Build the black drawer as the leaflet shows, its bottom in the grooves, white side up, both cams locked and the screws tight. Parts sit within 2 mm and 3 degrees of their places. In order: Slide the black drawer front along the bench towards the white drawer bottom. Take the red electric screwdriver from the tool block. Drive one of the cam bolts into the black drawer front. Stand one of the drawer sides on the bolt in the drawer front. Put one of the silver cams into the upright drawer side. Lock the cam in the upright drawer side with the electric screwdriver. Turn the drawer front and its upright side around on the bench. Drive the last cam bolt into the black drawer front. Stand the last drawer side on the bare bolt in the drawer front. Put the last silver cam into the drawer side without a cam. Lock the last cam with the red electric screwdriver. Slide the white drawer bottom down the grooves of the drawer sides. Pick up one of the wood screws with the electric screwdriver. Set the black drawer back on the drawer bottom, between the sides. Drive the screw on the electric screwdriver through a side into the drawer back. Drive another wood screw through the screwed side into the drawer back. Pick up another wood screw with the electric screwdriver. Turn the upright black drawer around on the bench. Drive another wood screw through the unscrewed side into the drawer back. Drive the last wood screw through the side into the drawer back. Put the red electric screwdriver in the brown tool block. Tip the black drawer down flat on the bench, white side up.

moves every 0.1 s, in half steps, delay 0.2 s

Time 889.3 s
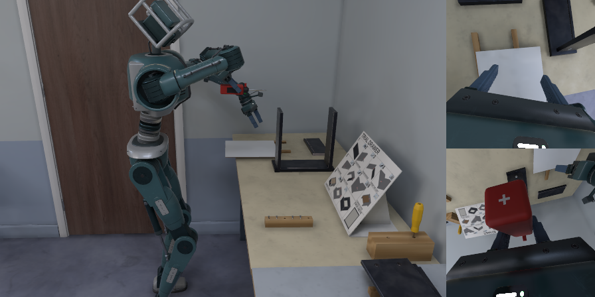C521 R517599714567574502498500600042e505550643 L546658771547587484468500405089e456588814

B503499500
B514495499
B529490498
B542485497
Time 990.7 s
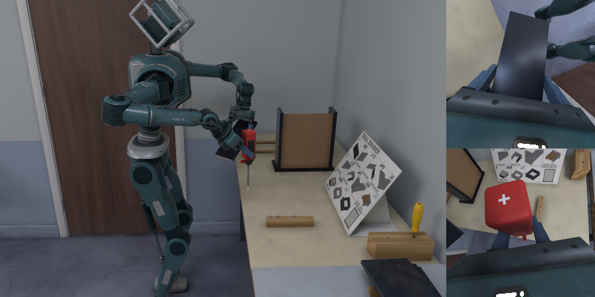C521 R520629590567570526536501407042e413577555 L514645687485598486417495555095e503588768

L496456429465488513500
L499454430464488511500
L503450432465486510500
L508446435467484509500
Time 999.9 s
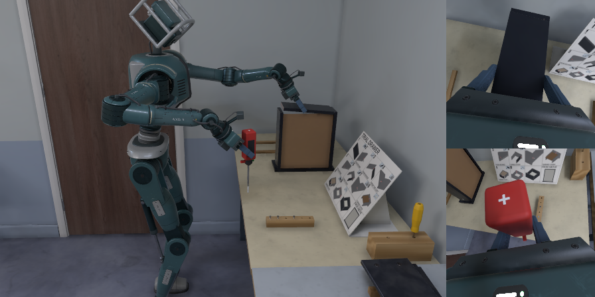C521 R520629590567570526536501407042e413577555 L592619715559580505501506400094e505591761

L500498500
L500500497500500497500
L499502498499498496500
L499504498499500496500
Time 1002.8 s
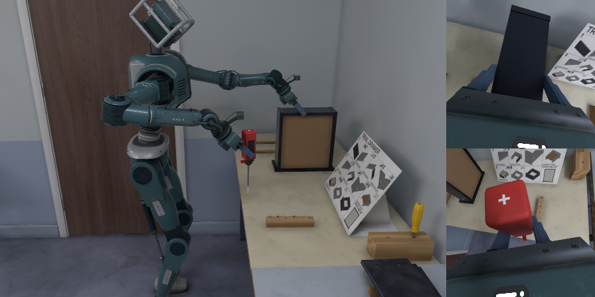C521 R520629590567570526536501407042e413577555 L592623715567575501501500400094e502597766

R525426563480466502500
R524430562480468502500
R522434563481468501500
R521436561481468501500
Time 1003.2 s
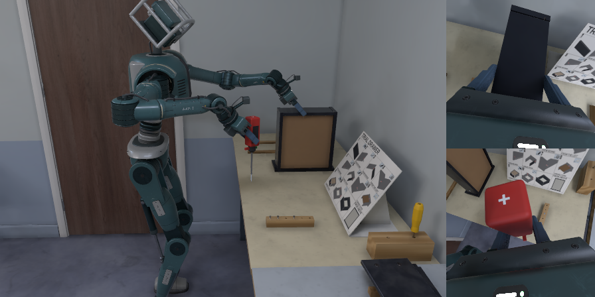C521 R525616601559575530555490417042e425576552 L592623715567575501501500400094e502597766

R518442561480468499500
R517444559480468499500
R515448560479468498500
R514452561480468497500
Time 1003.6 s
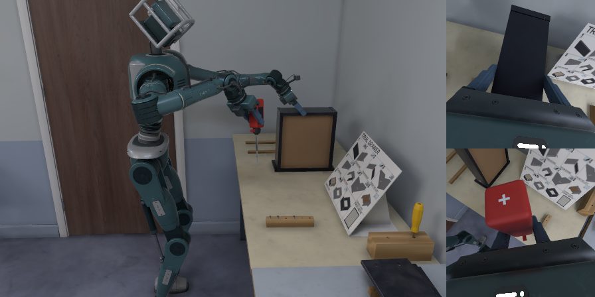C521 R530604614551580532573480435042e442574553 L592623715567575501501500400094e502597766

R512456562480468497500e577472522
R511460561480468497500
R510464559479468495500
R508468560479470495500
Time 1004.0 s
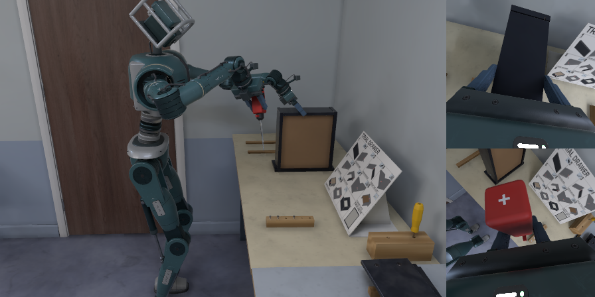C521 R533595627545584531586470458042e459569557 L592623715567575501501500400094e502597766

R507472561480470492500
R505474560480470492500
R503478559480468492500
R502482562480468492500
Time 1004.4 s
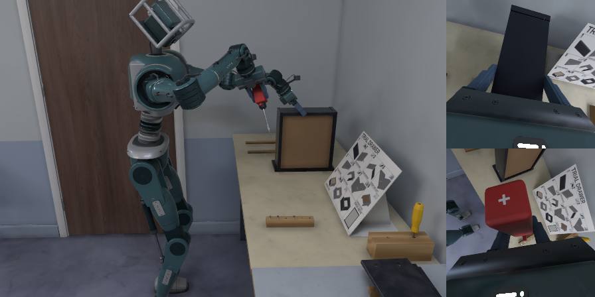C521 R535589640542587527591462483042e473564565 L592623715567575501501500400094e502597766

R501486563479470491500
R499488562480470489500
R498494563480470489500e541474547
R496498564480470489500e539474548
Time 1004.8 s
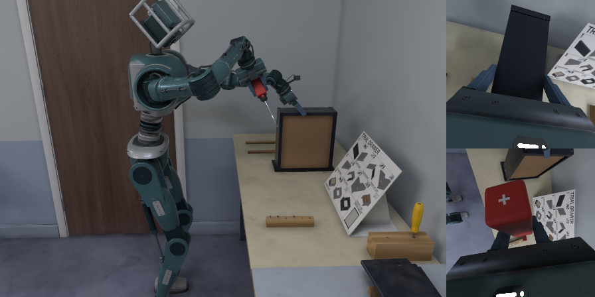C521 R535586653541588523589455511042e484559574 L592623715567575501501500400094e502597766

R493502566481470487500e536474551
R491506563481470487500e534482552
R489510564481470487500e532484553
R487514565481472487500
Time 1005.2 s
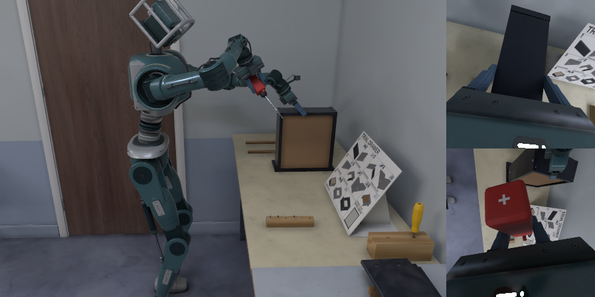C521 R534587667544588519579452537042e492554585 L592623715567575501501500400094e502597766

R485520565482472485500
R480524565482470485500
R478528567482470485500
R477532568483472483500
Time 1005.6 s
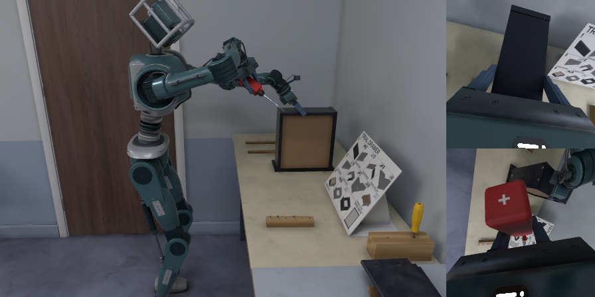C521 R532591681549585517564451560042e499551597 L592623715567575501501500400094e502597766

R474538567483472483500
R470544568483470483500
R467548567485472482500
R463552565485472482500
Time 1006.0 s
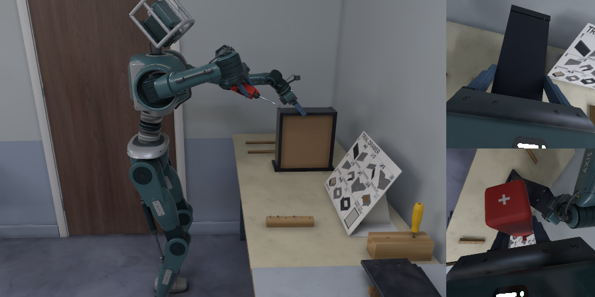C521 R527600695556581517543454578042e504551611 L592623715567575501501500400094e502597766

R458560566485472482500e511504585
R454566567485472479500
R453570565485472479500
R457568560487474482500
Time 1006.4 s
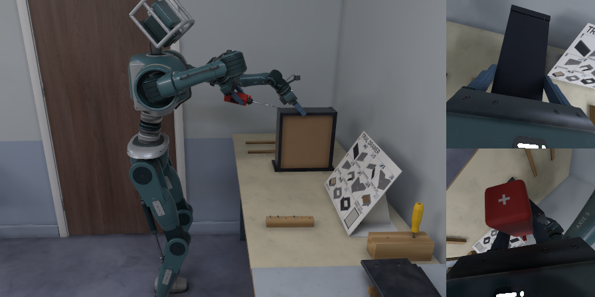C521 R518612710564574520519459589042e507553630 L592623715567575501501500400094e502597766

R481554545492480486500
R505536531496486491500
R513518515497492495500
R507506507
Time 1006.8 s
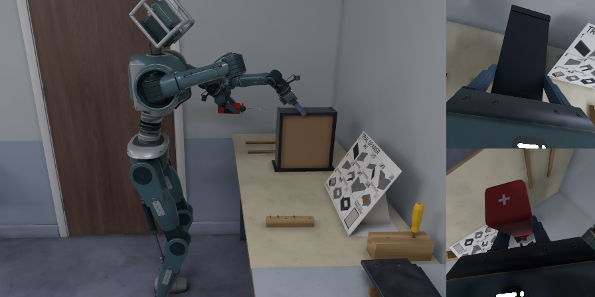C521 R514624720569568525501465594042e507558644 L592623715567575501501500400094e502597766

R502500503
hold
hold
R499498498
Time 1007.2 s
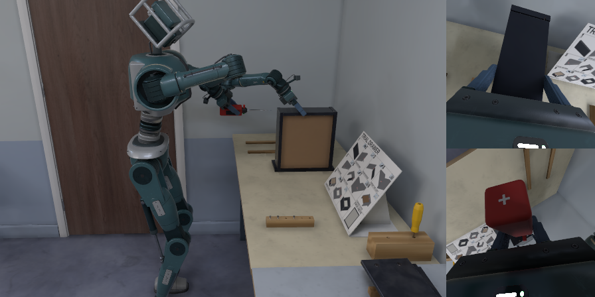C521 R515626721569568526499466594042e507558644 L592623715567575501501500400094e502597766

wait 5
R497496500
hold
hold
hold
hold
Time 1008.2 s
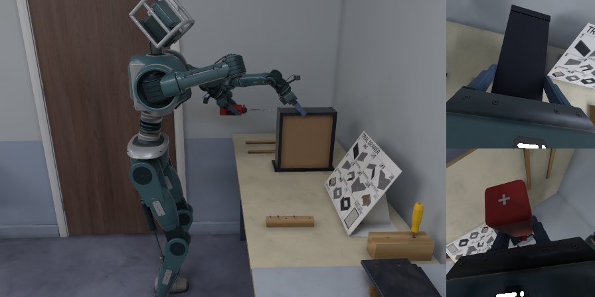C521 R515625721569568526499465594042e507558644 L592623715567575501501500400094e502597766

hold
R512496499
R523494498
R526494499
R519496499
R512496499
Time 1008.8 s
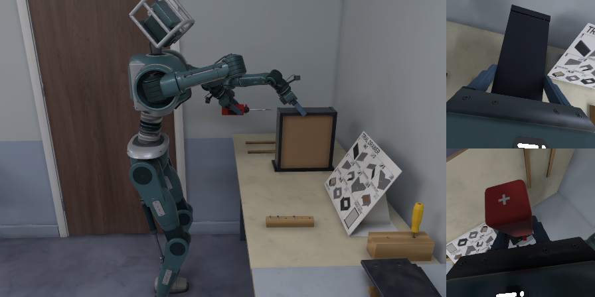C521 R519625721569568526499466594042e507558642 L592623715567575501501500400094e502597766

hold
hold
hold
R503498500
R510498500
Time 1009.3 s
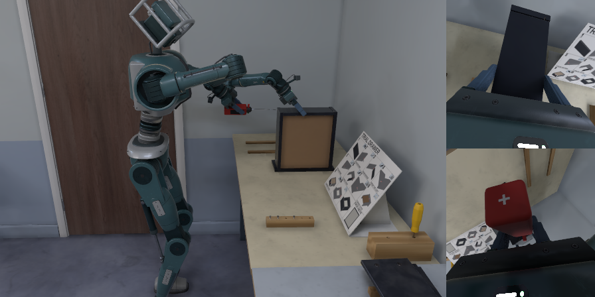C521 R521625721569568526499466594042e507558642 L592623715567575501501500400094e502597766

R513498501
R512496499
R510498500
R509498499
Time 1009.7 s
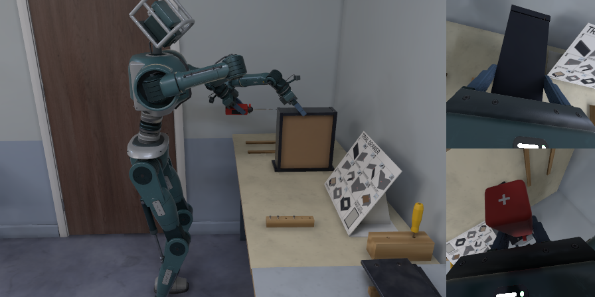C521 R523625721569568526499466594042e507558641 L592623715567575501501500400094e502597766

R504498499
hold
hold
hold
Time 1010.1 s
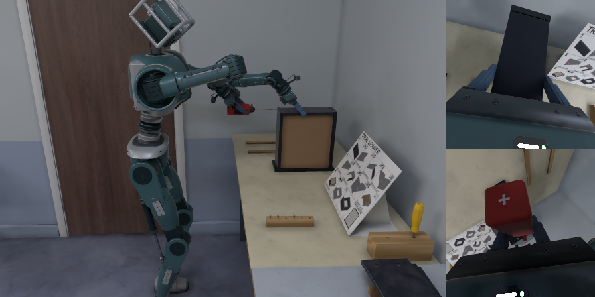C521 R525625721569568526499466594042e508558640 L592623715567575501501500400094e502597766

hold
R503498500
R508498501
R512498499
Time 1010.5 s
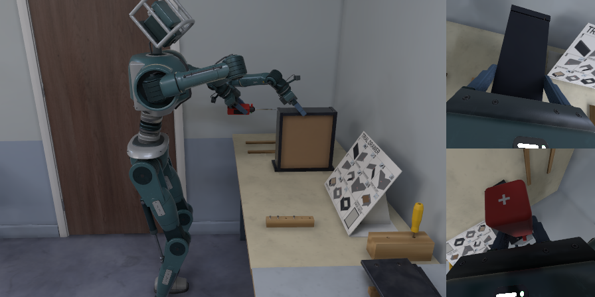C521 R525624721569568526499466594042e508558640 L592623715567575501501500400094e502597766

R512498499
R510498498
R509498499
R512498499
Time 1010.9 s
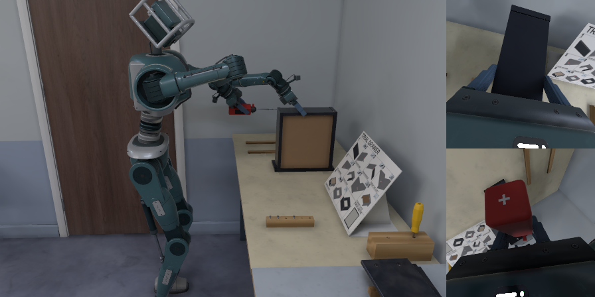C521 R527625721568568526499466594042e508559640 L592623715566575501501500400094e502597766

R512498499
R510498500 L496500501
R512496499
hold
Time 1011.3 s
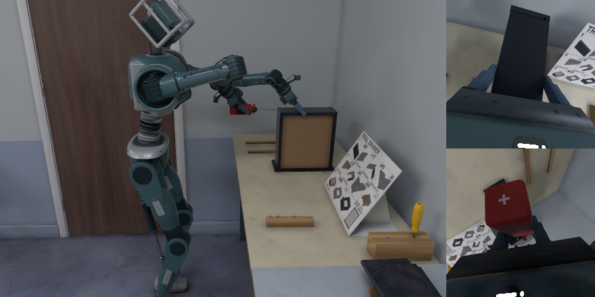C521 R527625721568569526499466594042e508559639 L592623715566575501501501400094e502597766

hold
R513496498
hold
hold
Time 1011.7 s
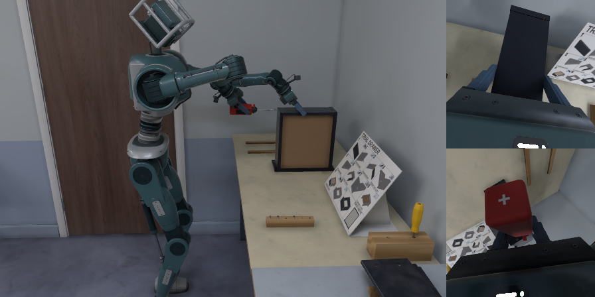C521 R527625721567569526499466594042e508559639 L593623715567575501500501400094e502597766

R514496500
hold
R516494498
hold
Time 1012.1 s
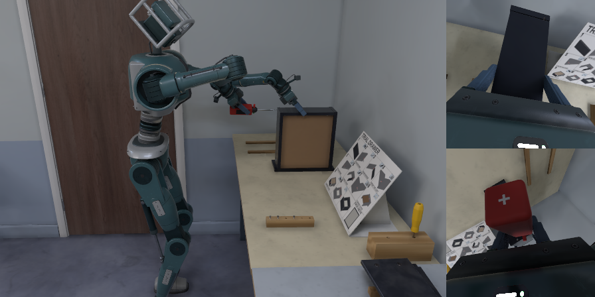C521 R528625721567569526499466594042e508559639 L593623715567575501500501400094e502597766

hold
hold
hold
hold
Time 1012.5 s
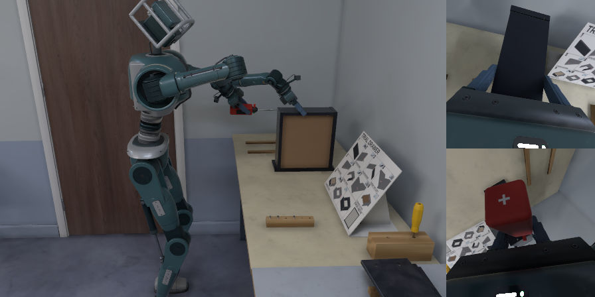C521 R528625721567570526499466594042e508559639 L593623715567575501500501400094e502597766

R515496497
hold
hold
R516494498
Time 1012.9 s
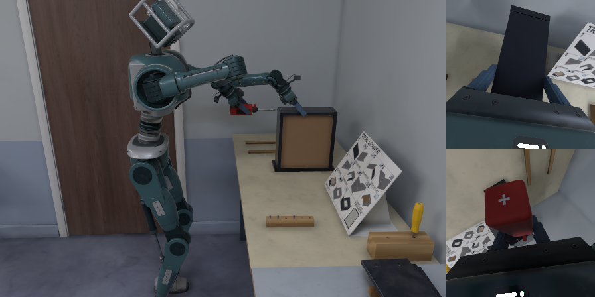C521 R528625721567569526498466594042e508559639 L593623715567575501500501400094e502597766

hold
R516494498
hold
hold
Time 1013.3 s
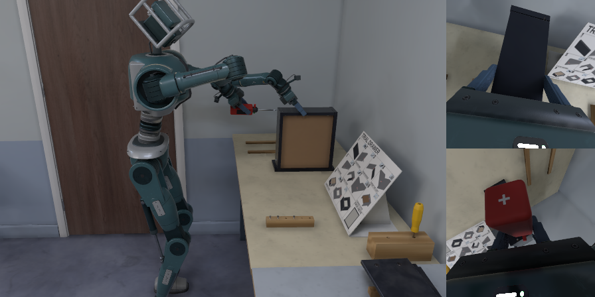C521 R528625721567570526499466594042e508559639 L593623715567575501500501400094e502597766

R518496497
hold
hold
R515494497
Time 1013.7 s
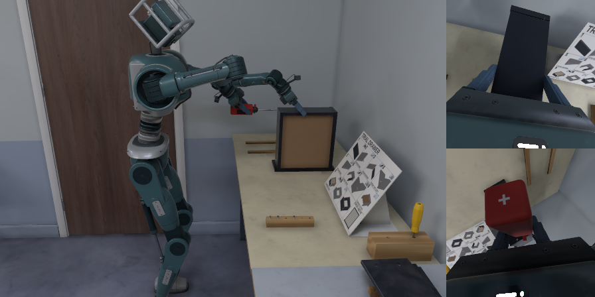C521 R528625721567570526498466594042e508559639 L593623715567574501500501400094e502597766

hold
hold
hold
hold
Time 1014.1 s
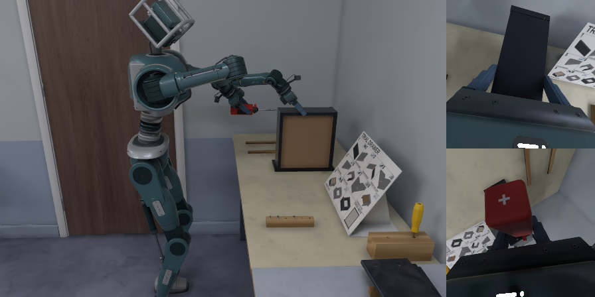C521 R529625721567570526498466594042e508559639 L593623715567574501500501400094e502597766

hold
hold
R516494498
hold
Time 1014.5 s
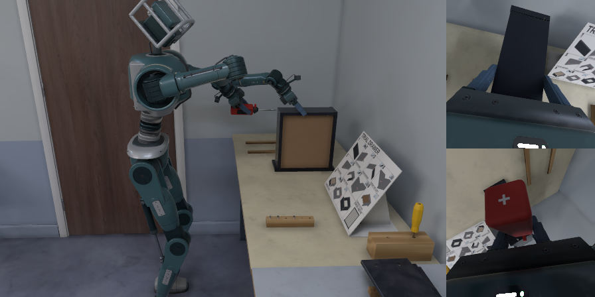C521 R529625721567570526498466594042e508559639 L593623715567575501500501400094e502597766

hold
R518496497
hold
hold
